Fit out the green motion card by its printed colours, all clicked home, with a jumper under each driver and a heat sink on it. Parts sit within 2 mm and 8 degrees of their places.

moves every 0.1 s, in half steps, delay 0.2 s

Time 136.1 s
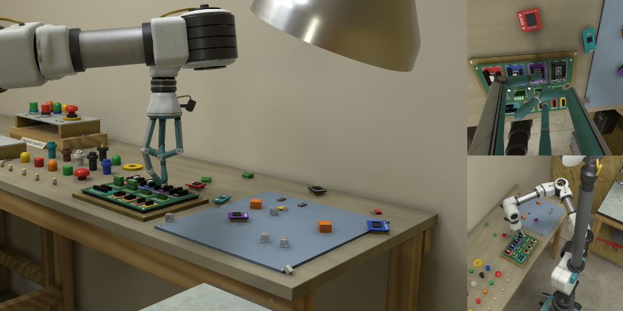C513 R464594598503599490525489404040t500482699i462478623m485509700e489509521

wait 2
R497500499
R497506499
R496510499
R496512499
R496514499
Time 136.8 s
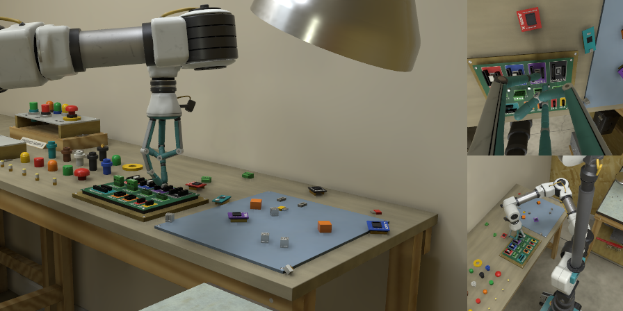C513 R464595597503599490525490404040t500482699i462478623m485509700e489510521

R497516499t500498502
R497516497498500501500t500494503
R499516496t500491504
Rt500487505
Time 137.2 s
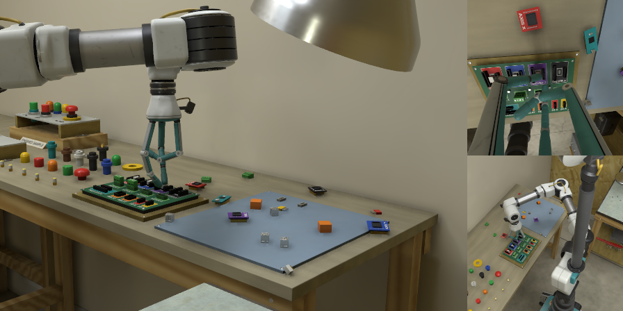C513 R464595598503600491525491404038t500486698i462478623m485509700e489510521

Rt500484506
Rt500482506
Rt500481505
Rt500480504
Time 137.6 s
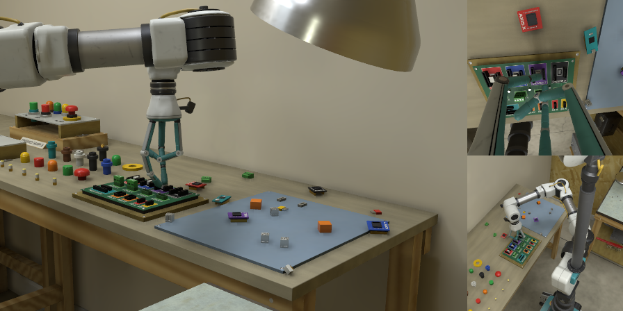C513 R464595598503600491525491404039t500484700i462478623m485509700e489510521

Rt500479503
Rt500489502
R496516501t500490502
R496510501
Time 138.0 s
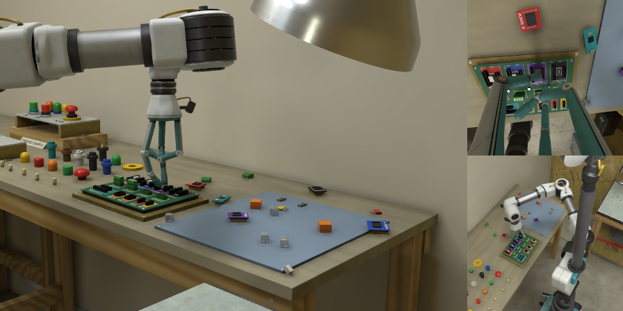C513 R464595597503600491525491404040t500482699i462478623m485509700e489510521

R497504499t500493502
R497496499
R496484499
R496472499
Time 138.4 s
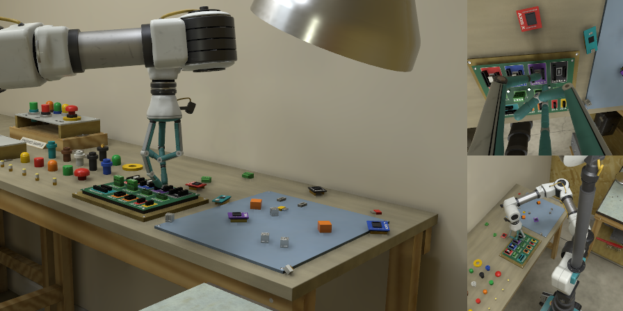C513 R464595597502600491525490404040t500482699i462478623m485509700e489510521

R496472495500504500500
R500478489501512497500
R510488473507530495500
R520494455512550492500
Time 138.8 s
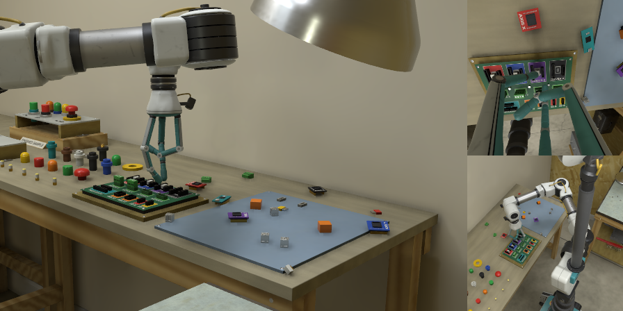C513 R464592597502599490524490403044t500476700i462478623m485509700e489509520

R529498432518574490500e497502391
R535498420522590490500
R539498412525598491500
R540498409526602495500
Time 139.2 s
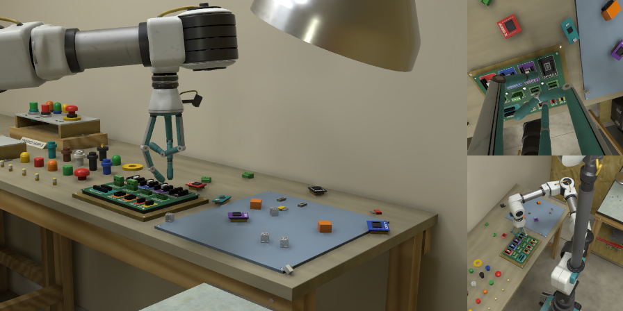C513 R468591589505600497490497401044t500476700i462478623m485509700e489509503

R540498409527602499500
R538498410528602501500
R538498410529602505500
R538498410530602506500
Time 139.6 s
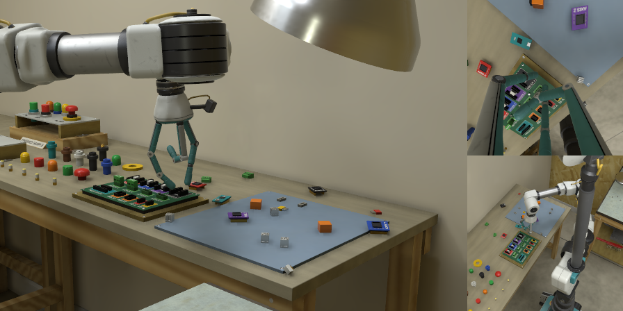C513 R476591573510599509434513426044t500476700i462478623m485509700e482514476

R540500409531602510500
R540500409533600514500
R541498411535598515500
R540498409536598519500
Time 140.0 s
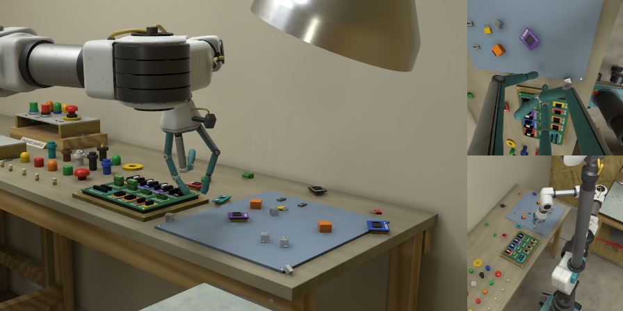C513 R484591558515597521403518483044t500476700i462478623m485509700e467520452

R540498409538596523500
R542500409538596525500
R541500411540594528500
R541500411540592530500
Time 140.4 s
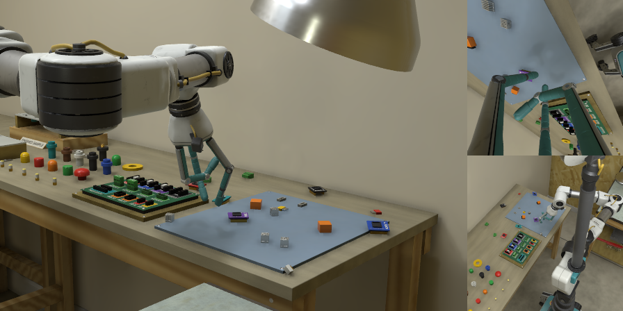C513 R492591542519593532411503545044t500476700i462478623m485509700e445524433

R541500411542592534500
R540500409542590536500
R540500409544588540500
R541500411544586542500
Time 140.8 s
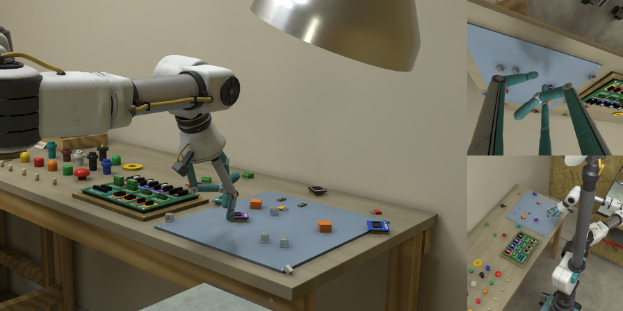C513 R500591527523587543452472583044t500476700i462478623m485509700e426527424

R541500411546584545500
R543500411546582547500
R543500411547580549500
R543500411548578551500
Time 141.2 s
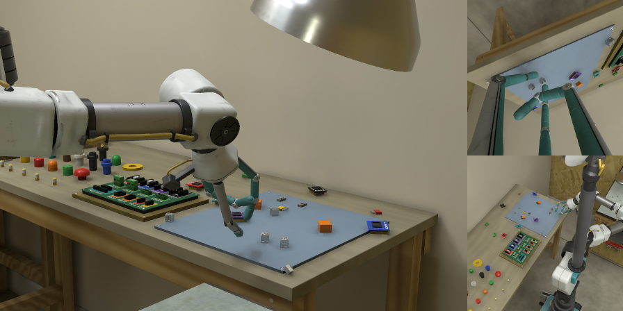C513 R508591511527580554510442581044t500476700i462478623m485509700e414529421

R541500411549576555500
R541502411550574557500
R538500416547568555500
R535502424544560552500
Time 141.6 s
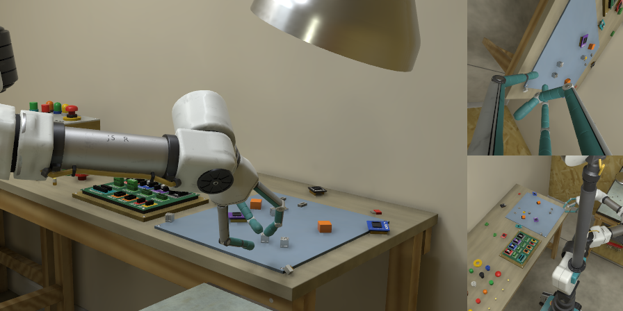C513 R516591496530572563562435544044t500476700i462478623m485509700e409531420

R529510439537548544500
R524520453529538534500
R515534471518524521500
R505540485510512511500
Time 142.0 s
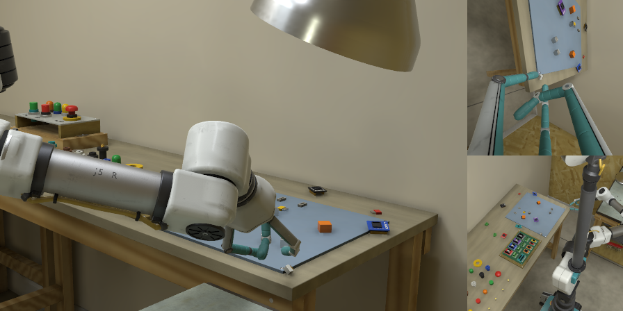C513 R522591483532564570589454501044t500476700i462478623m485509700e410532420

R501536496
R500522500501502502500
R499510503
hold
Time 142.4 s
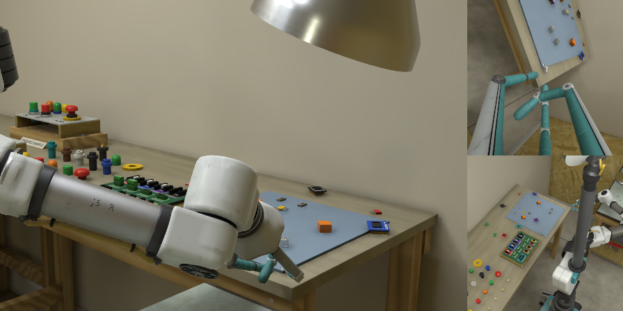C513 R524598480533561572591461491044t500476700i462478623m485509700e411535421

hold
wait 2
Rt500504500
Rt500505499
Rt500505499
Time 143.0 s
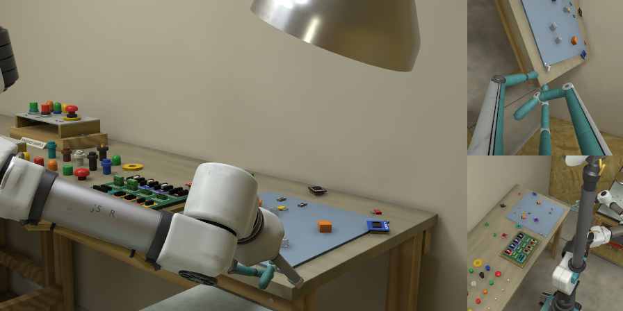C513 R524599480533561571592461491043t500477701i462478623m485509700e411535421

hold
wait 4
R498486501
R499474503499500498500e499528504
R496454508497498497500e498522501
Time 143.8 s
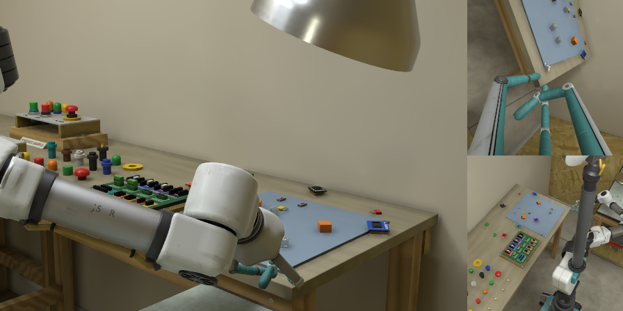C513 R524599480533561571592461491040t500482700i462478623m485509700e411534421

R494446519494494494500
R488452549483482483500
R478468582473468471500
R472482618461452461500e530474502
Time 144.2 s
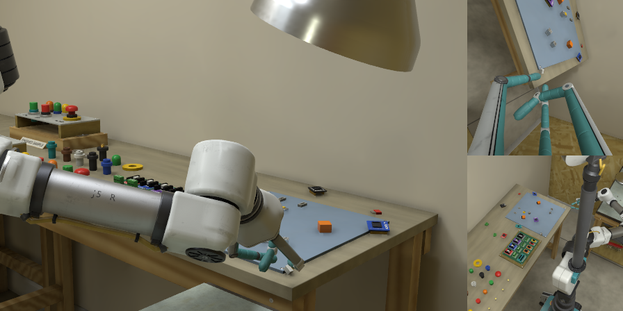C513 R523591483533563570590457496040t500482700i462478623m485509700e409535421

R465490642454440453500e547474507
R462492658450432450500e565468511
R459494661448428450500e588464522
R460492663450424454500e609462532
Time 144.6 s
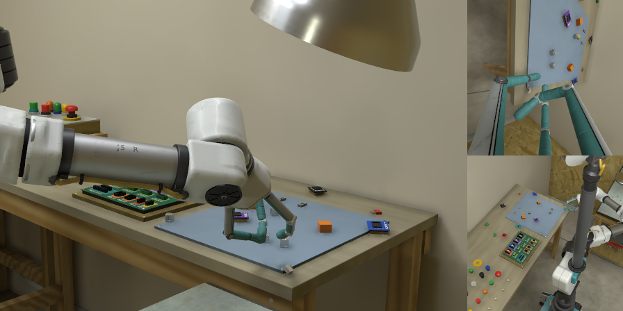C513 R517590506529573562570439538040t500482700i462478623m485509700e415529421

R460496663450422456500e627462546
R461494665454418459500e642468564
R460494663455416463500e650478583
R460494663456416467500e656490606
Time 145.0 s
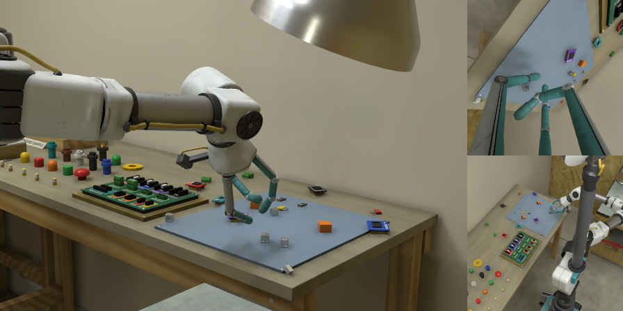C513 R511590534524583551523445580040t500482700i462478623m485509700e437522428

R460494663457414469500
R460494663460412470500
R458494663461410474500
R458496663462408477500
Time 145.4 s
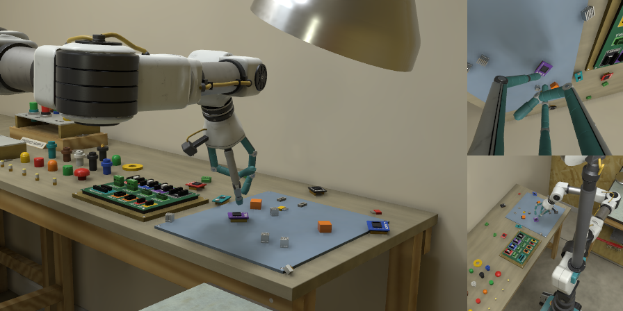C513 R504590562517591538467469589040t500482700i462478623m485509700e465520450

R458494663464408481500
R458494663465406485500e580484703
R458494663468404488500
R457496661469404490500
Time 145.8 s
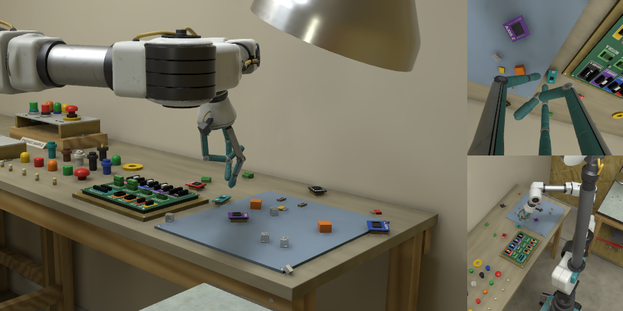C513 R497590590510597524420494560040t500482700i462478623m485509700e485518485

R457496661470404494500
R459496654474406499500
R462496643477412502500
R467500616484428502500
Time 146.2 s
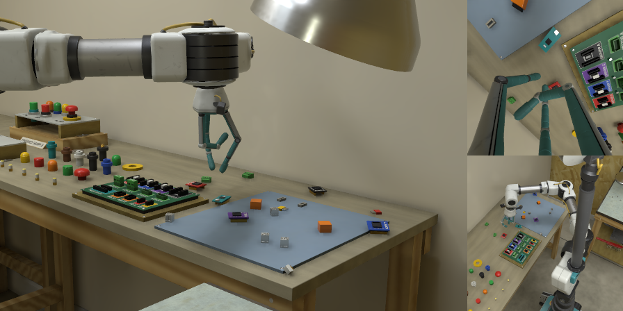C513 R490590618504600509400503505040t500482700i462478623m485509700e490516523

R476504589488444502500
R485518554494464502500
R491530529498480501500
R495530510
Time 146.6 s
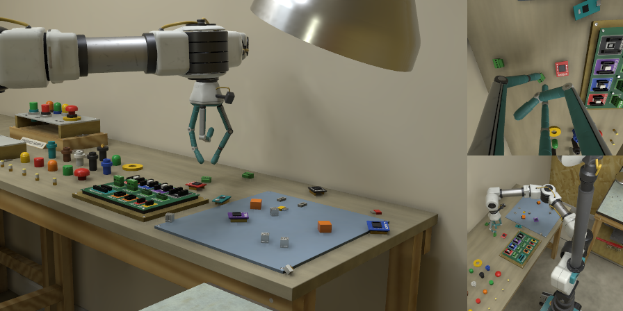C513 R485591636500600500405500467040t500482700i462478623m485509700e485516546

R497522503
hold
hold
R497498499
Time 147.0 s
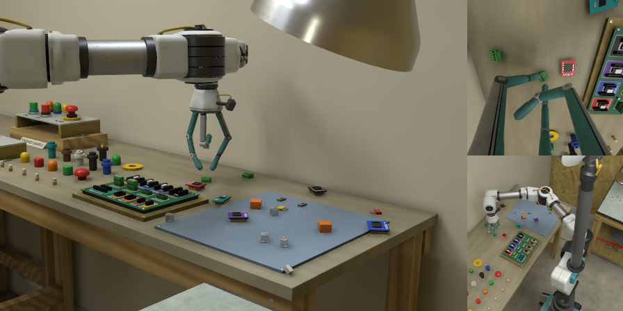C513 R485596637500600500407500464040t500482700i462478623m485509700e484519548

hold
hold
Rt500492500m493504500
hold
Rt500494500m494504500
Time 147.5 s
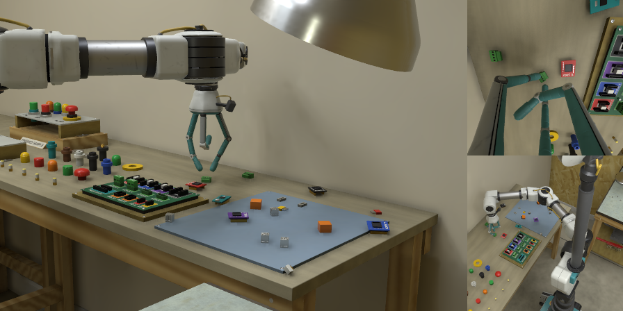C513 R485596637500600500407500464043t500480700i462478623m483510700e484519547

Rt500498500
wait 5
R498502501
R498508501
R498518501
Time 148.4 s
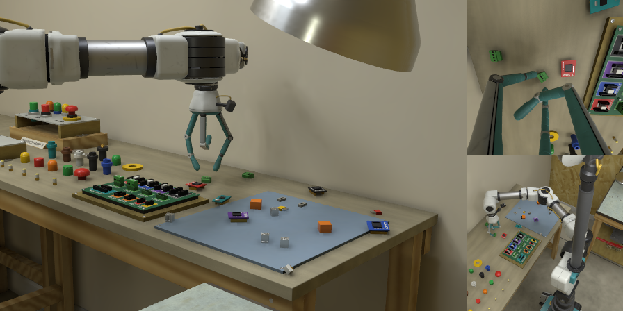C513 R485596637500600500407500464052t500473700i462478623m477514700e484519548

R498526501
R497530499
R497526499
R497516499
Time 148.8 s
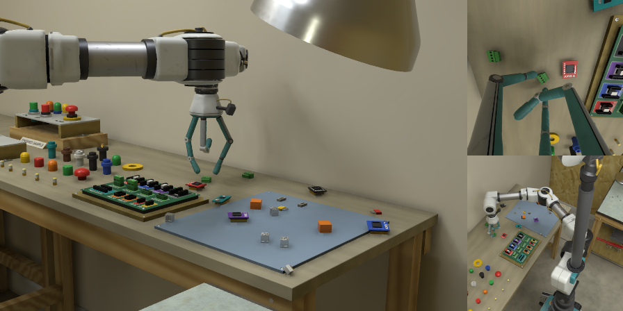C513 R485600637500600500407500464052t500473700i462478623m477514700e484521548

hold
R496502499
Re499496504
hold
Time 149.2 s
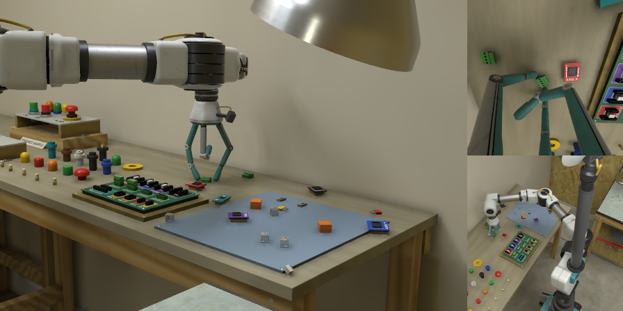C513 R485603637500600500407500464052t500473700i462478623m477514700e484522548

R498496501
hold
hold
hold
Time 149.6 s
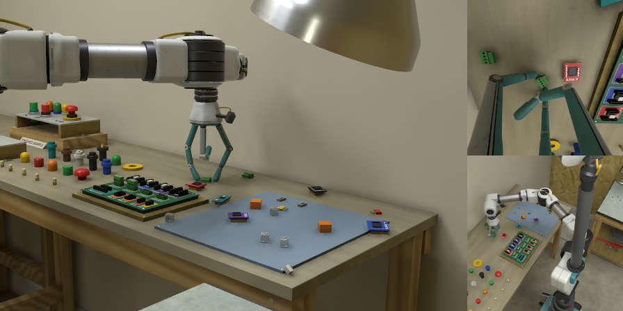C513 R485603637500600500407500464052t500473700i462478623m477514700e484521548

Rt500508500m507495500
hold
Rt500507500
Rt500504499m504498499
Rt500506499m506496499
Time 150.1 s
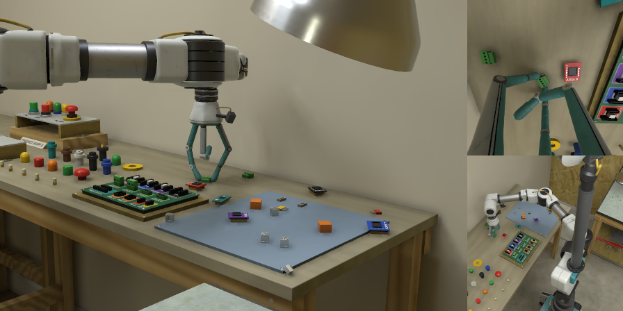C513 R485603637500600500407500464044t500480700i462478623m482511700e484521548

Rt500507499m508494498
Rt500508498m508491497
Rm509489496
Rm508487496
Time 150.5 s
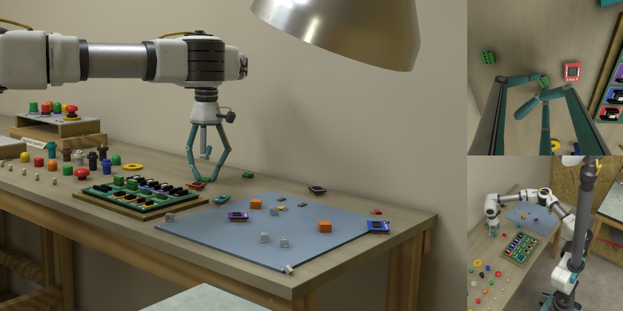C513 R485603637500600500407500464042t500482700i462478623m484512700e484521548

hold
hold
R497496499
R497492499
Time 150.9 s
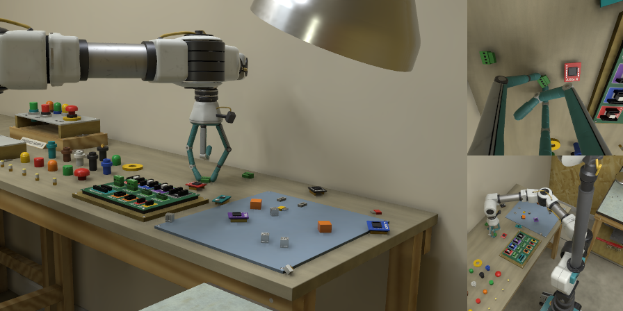C513 R485603637500600500407500464042t500482700i462478623m484510700e484521548

R497484499
R496476501
R496472501
R496474501
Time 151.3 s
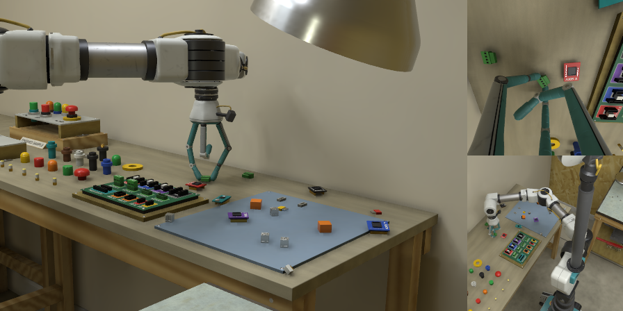C513 R485601637500600500407500464042t500482700i462478623m484510700e484520548

R497480499
hold
R497492499
hold
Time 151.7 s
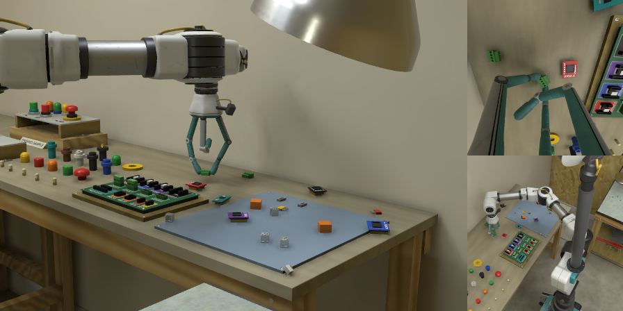C513 R485598637500600500407500464042t500482700i462478623m484510700e484519548

hold
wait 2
R498486501
R497476499
R498464494500504500500
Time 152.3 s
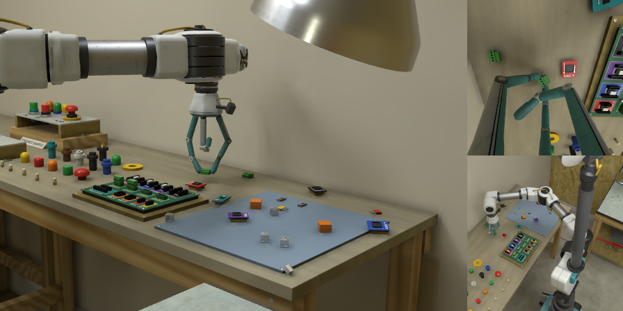C513 R485598637500600500407500464042t500482700i462478623m484510700e484518548

R496464482500510500500
R497474456500526500500
R497486425499540498500
R499494390499558498500
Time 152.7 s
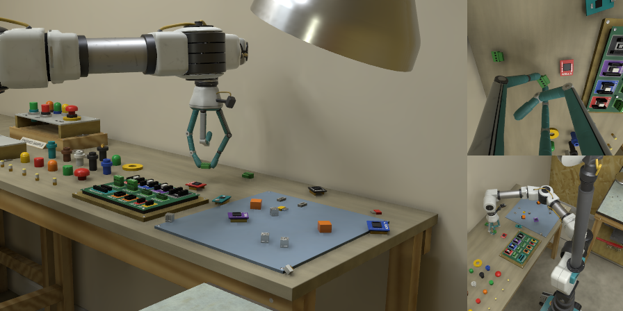C513 R485592635500600500405500468042t500482700i462478623m484510700e485516545

R498496369500572500500
R497498355498580501500
R496498351498582501500
R496498351498582501500
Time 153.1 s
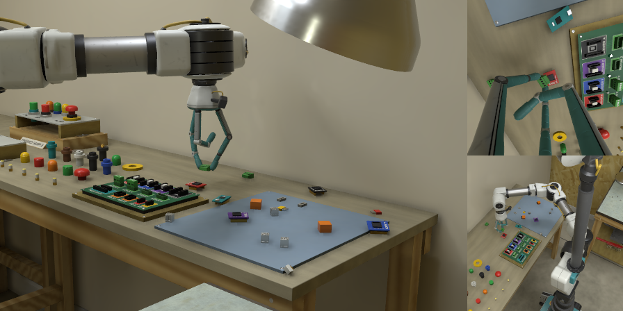C513 R485591616501600501400501504042t500482700i462478623m484510700e490515523

R497496353500584500500
R497496353500584500500e480504354
R497498353498582501500e470500356
R497498359498578501500
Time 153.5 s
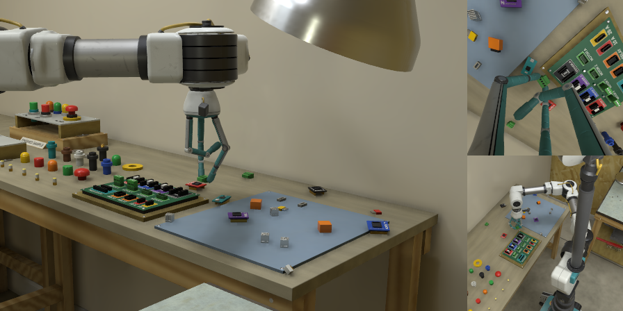C513 R485591589501600501415501553042t500482700i462478623m484510700e488516497

R496498370498572501500
R496504393500560500500
R497510418500546500500
R497524450498530501500
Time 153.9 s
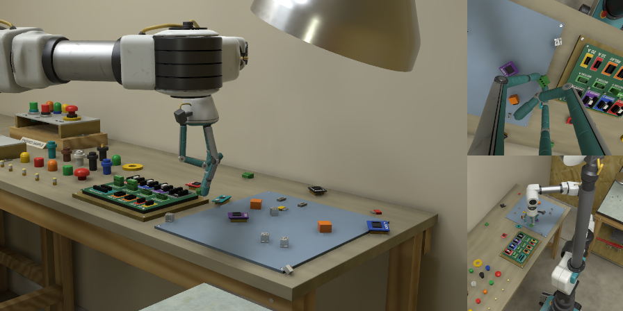C513 R485591564502600500449501586042t500482700i462478623m484510700e481517473

R497534473498516501500
R497534491
R497522497
R497510499
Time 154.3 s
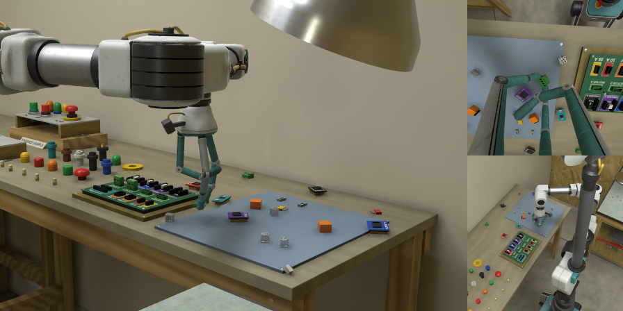C513 R485596555501600500465501594042t500482700i462478623m484510700e478519467

R498504501
R498506501
R498508501
R498510501
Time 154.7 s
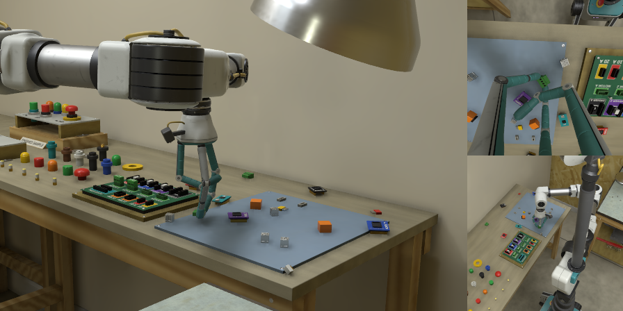C513 R485599555501600500465501594042t500482700i462478623m484510700e478519467

R498510501
R496508501
hold
hold
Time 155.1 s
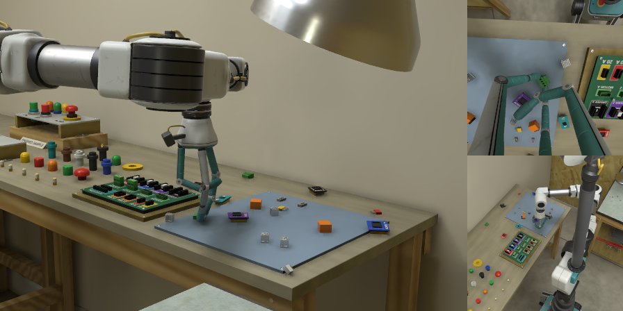C513 R485601555501600500465501594042t500482700i462478623m484510700e478520467

R497498499
hold
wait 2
Rt500493500m493504500
Rt500494499
